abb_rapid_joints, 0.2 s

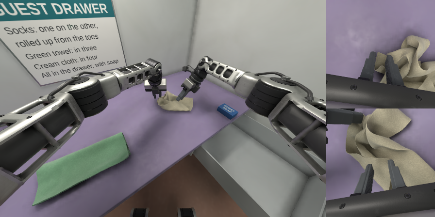R joints 82 13 -85 31 -67 79 -35, 611 -95 871, -4 49 -87, 75 -56 -35, 30. L joints 82 -2 -87 33 -105 69 36, 651 33 856, 29 -5 -95, -3 -100 5, 21. Torso joints 369. Base. Head 0 43. Camera 123 0 1247, 73 0 -68, 0 -100 0
T_ROB_R: MoveAbsJ [81.8,12.8,-85.2,31.3,-67.4,78.7,-34.9], vmax, fine, tool0;
T_ROB_R: g_MoveTo 29.8;
T_ROB_L: MoveAbsJ [82.0,-1.7,-87.1,33.5,-104.8,69.3,35.6], vmax, fine, tool0;
T_ROB_L: g_MoveTo 20.9;
Set_torso [369.0];
Set_base [0.0,0.0,0.0];
Set_head [0.0,43.0];

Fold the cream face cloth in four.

T_ROB_R: MoveAbsJ [80.0,11.6,-85.3,28.8,-67.7,77.4,-36.9], vmax, fine, tool0;
T_ROB_L: MoveAbsJ [80.1,-2.6,-87.7,31.7,-105.5,67.0,35.2], vmax, fine, tool0;
